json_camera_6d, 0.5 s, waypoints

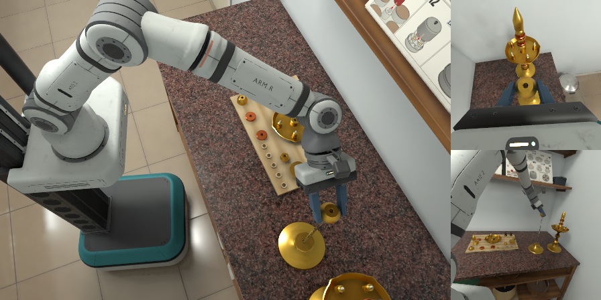R 221 132 733, 21 90 38, -96 27 -11, 45. Base. Camera 1060, -2 -45 -89
{"arm": {"position": [0.221, 0.132, 0.733], "rotation": [0.202, 0.337, -0.920, -0.957, 0.268, -0.112], "gripper": 0.045}, "base": [0.000, 0.000, 0.000]}

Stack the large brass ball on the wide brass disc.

{"arm": {"position": [0.224, 0.222, 0.913], "rotation": [0.203, 0.335, -0.920, -0.957, 0.268, -0.113], "gripper": 0.034}, "base": [0.000, 0.000, 0.000]}
